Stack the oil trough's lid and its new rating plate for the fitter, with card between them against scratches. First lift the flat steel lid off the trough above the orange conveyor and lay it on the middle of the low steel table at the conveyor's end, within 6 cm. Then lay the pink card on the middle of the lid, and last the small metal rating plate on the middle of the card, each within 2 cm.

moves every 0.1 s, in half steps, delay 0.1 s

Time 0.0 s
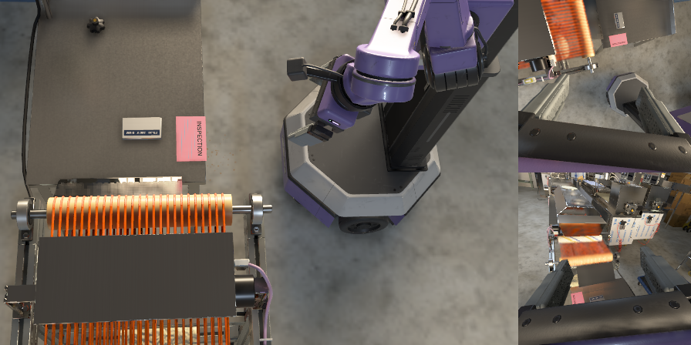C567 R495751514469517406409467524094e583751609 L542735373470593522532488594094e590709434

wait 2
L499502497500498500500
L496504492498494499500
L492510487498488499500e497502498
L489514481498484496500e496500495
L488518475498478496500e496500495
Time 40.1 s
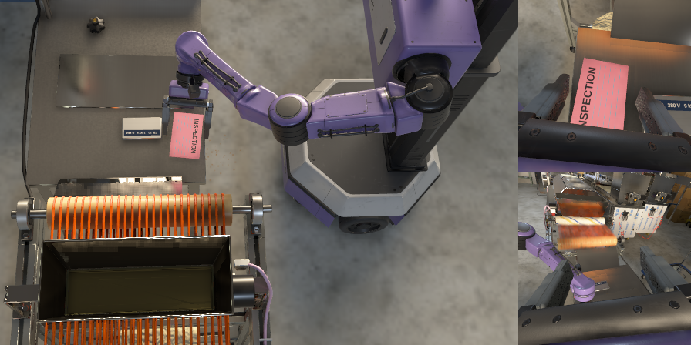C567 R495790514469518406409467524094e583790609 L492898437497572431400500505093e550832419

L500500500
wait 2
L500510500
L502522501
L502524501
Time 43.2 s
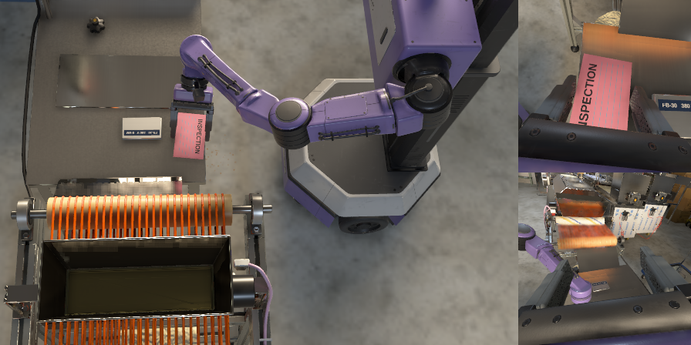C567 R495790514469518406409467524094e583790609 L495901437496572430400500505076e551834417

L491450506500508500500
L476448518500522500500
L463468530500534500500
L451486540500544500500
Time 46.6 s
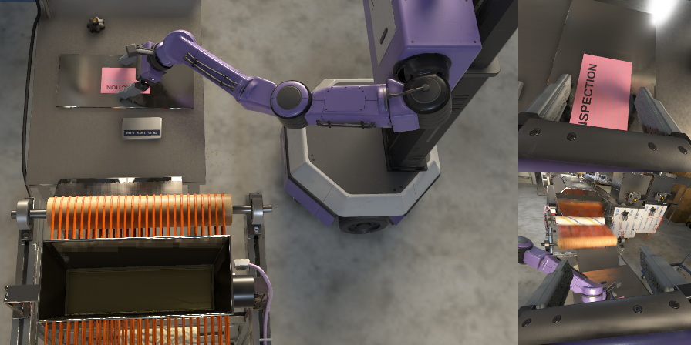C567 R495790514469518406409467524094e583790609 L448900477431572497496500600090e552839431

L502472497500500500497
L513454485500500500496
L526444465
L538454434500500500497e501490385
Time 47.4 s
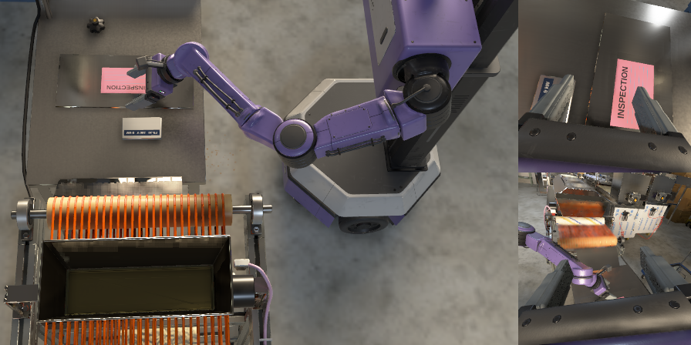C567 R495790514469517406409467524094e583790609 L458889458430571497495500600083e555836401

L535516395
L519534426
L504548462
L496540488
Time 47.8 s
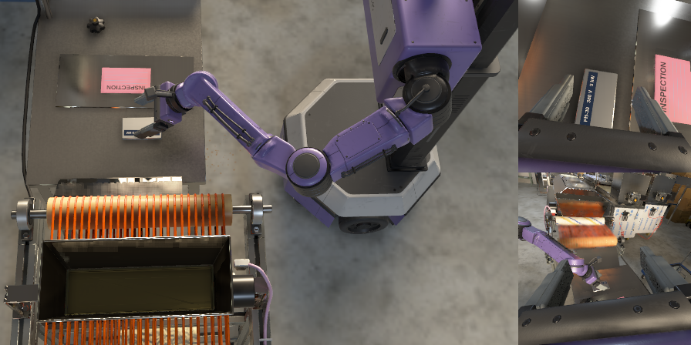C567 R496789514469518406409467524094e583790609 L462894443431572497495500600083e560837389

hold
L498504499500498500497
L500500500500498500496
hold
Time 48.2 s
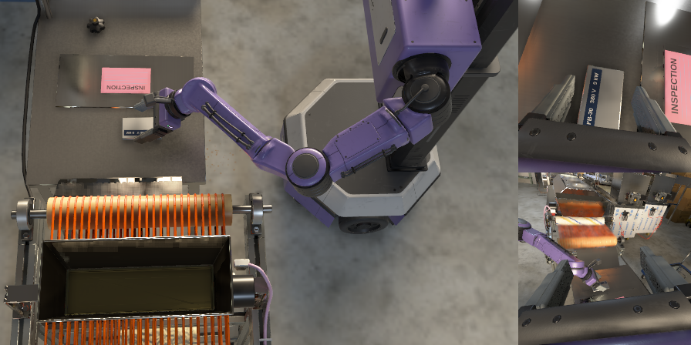C567 R496790514469518406409467524094e583790609 L462897443431572496494500600079e560838390

L500500500500500500497
hold
hold
L498512499
L498522499
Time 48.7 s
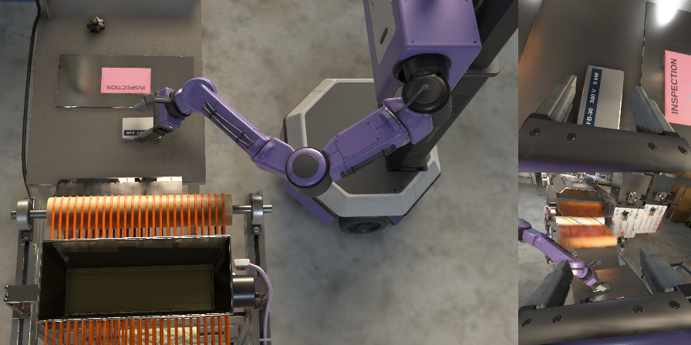C567 R496790514469518406409467524094e583790609 L462897443431572496494500600076e560838391

L500522500
hold
hold
hold
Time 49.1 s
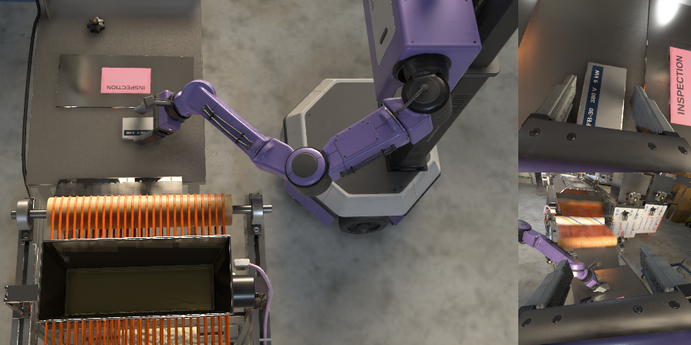C567 R495790514469518406409467524094e583790609 L461900443431572496494500600076e560839391

L500500500500502500497
hold
L500500500500500500497
hold
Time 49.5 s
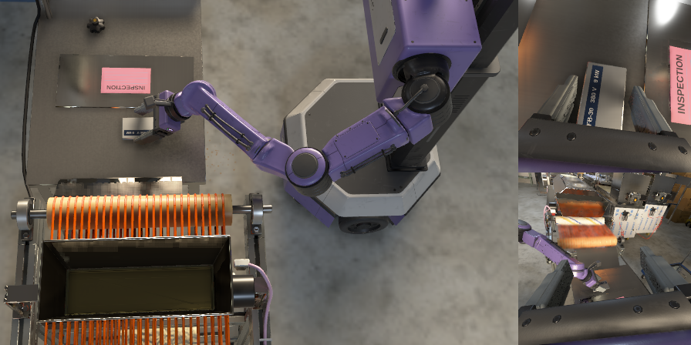C567 R495790514469518406409467524094e583790609 L461900443431572497495500600070e560839391

L500500500500500500497
hold
L500498500500500500497
hold
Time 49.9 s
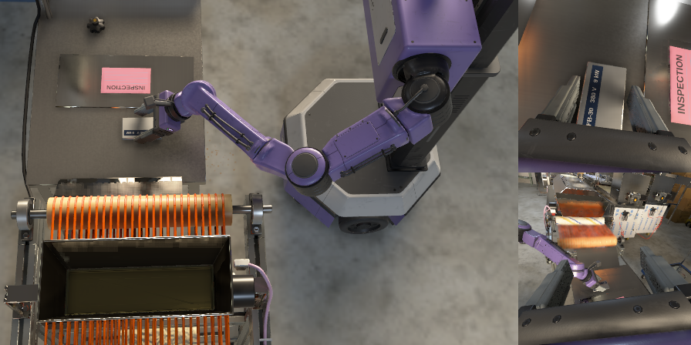C567 R495790514469518406409467524094e583790609 L461900443431572497495500600064e560839391

L500498500499500502497
hold
L500500500500500500497
hold
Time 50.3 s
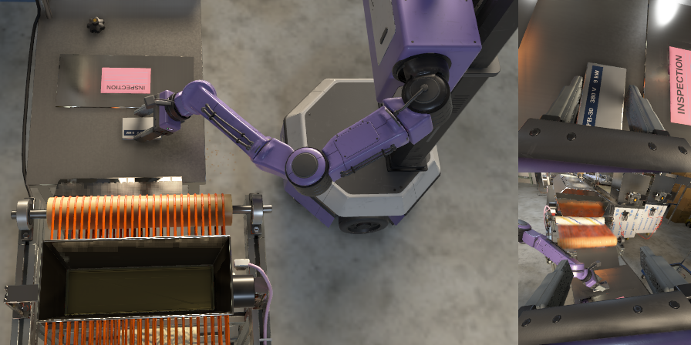C567 R495790514469518406409467524094e583790609 L461900443431572496495500600060e560839391

L500500500500500500497
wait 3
L498476506e497496501
L492456519e490486508
L481446553e476484535
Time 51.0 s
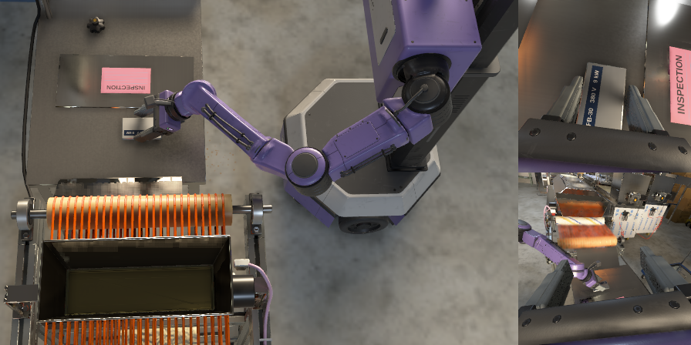C567 R495790514469518406409467524094e583790609 L461898444431572496495500600060e560838391

L471460586
L462476610
L458488616500502500500
L458500616
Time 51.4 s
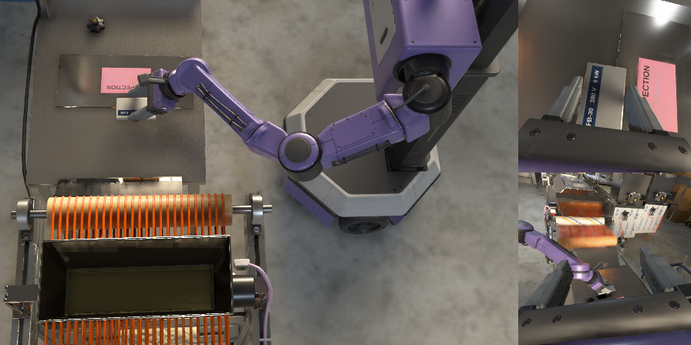C567 R495790514469518407409467524094e583790609 L456891458431572496495500600060e553836407

L460510608
L472526580
L485536548
L495530518
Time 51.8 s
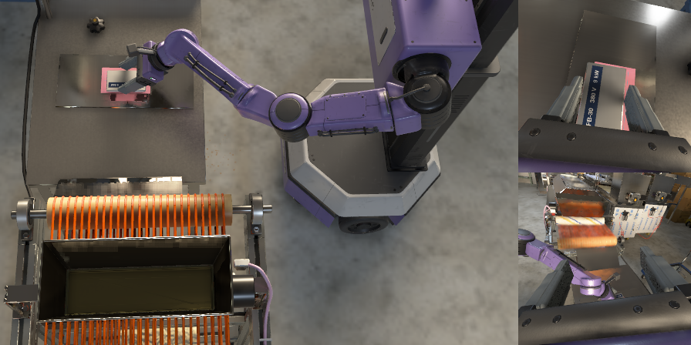C567 R495790514469517407409467524094e583790609 L449894476431572497496500600060e551837428

hold
hold
hold
L500502500
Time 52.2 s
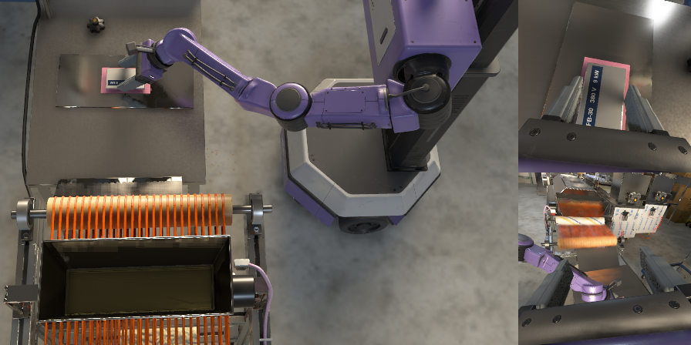C567 R495790514469518406409467524094e583790609 L449897477430572497496500600060e552838429

L500504500
L500506500
hold
hold
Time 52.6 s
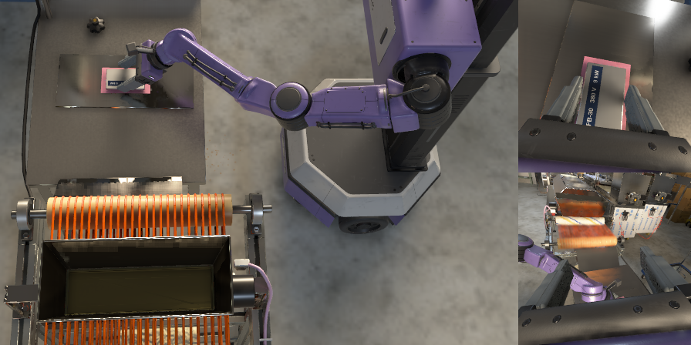C567 R495790514469518406409467524094e583790609 L449898477431572497496500600060e552838430

hold
L501502498
hold
hold
L500500500
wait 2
L500500500500500500514
hold
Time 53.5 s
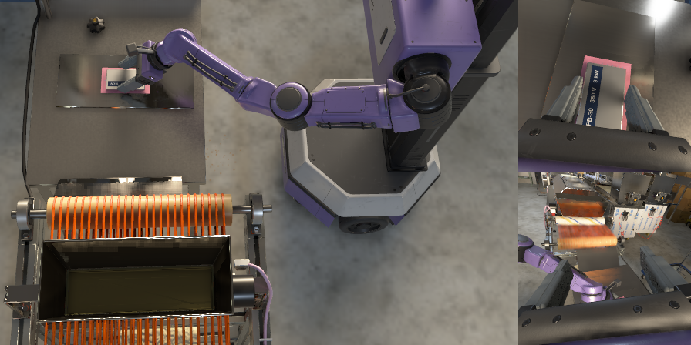C567 R495790514469518406409467524094e583790609 L449898477430572497496500600068e552838430

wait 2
L500498500
L500488500
L503472499
L513448499500500500503
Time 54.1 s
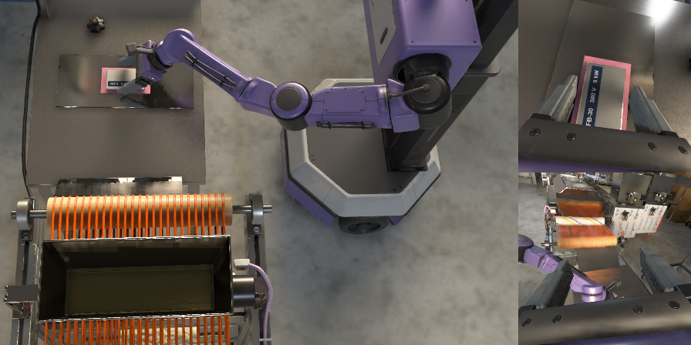C567 R495790514469518406409467524094e583790609 L449897477430572497496500600074e552838429

L528430495500500500509
L545420487e493470418
L559418480500500500508e497470411
L567420475
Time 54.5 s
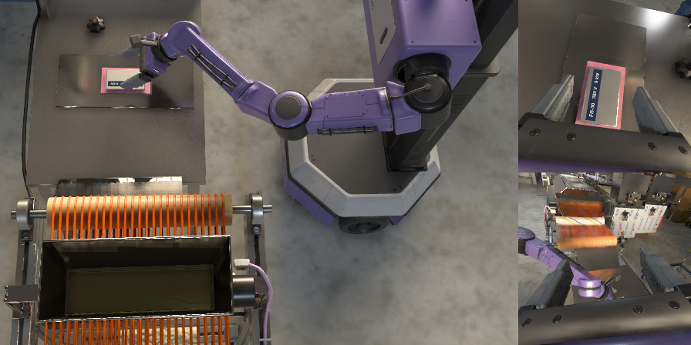C567 R495790514469517406409467524094e583790609 L454885476430572497496500600091e550833416

L567422475501500498503
L559436477
L546450483
L527472489
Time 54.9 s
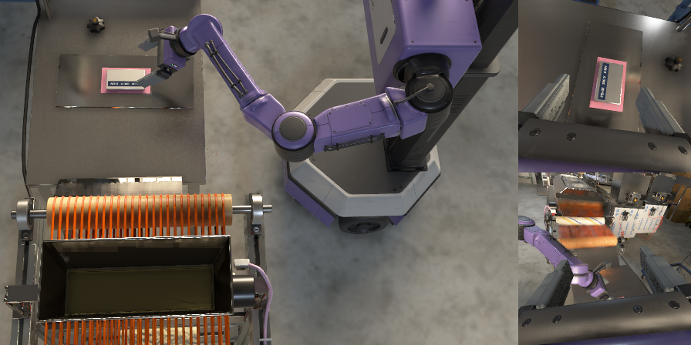C567 R496790514469517406409467524094e583789609 L465872472430572498496499600094e552827403

hold
hold
hold
L500498500
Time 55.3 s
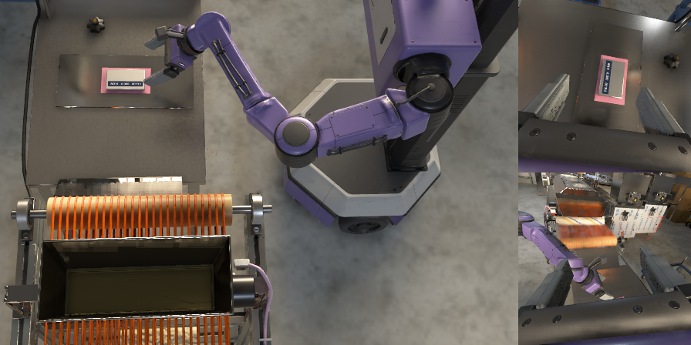C567 R495790514469518406409467524094e583789609 L468870471431572497496500600094e552826402

hold
hold
hold
hold
hold
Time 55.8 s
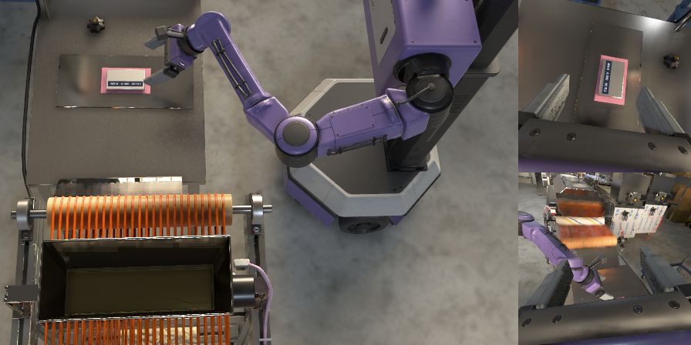C567 R495790514469518406409467524094e583789609 L468869471431572497496500600094e552825402

hold
hold
hold
hold
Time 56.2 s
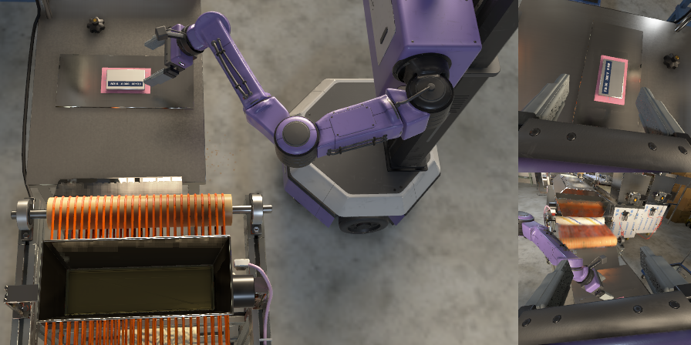C567 R495790514469518406409467524094e583789609 L468869471431572497496500600094e552825402

hold
hold
hold
hold
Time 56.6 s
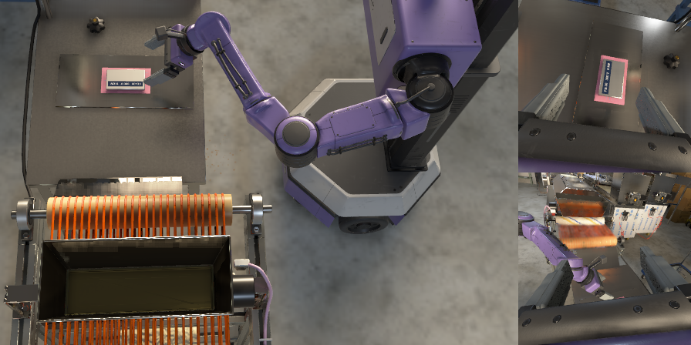C567 R495790514469518406409467524094e583789609 L468869471431572497496500600094e552825402

done
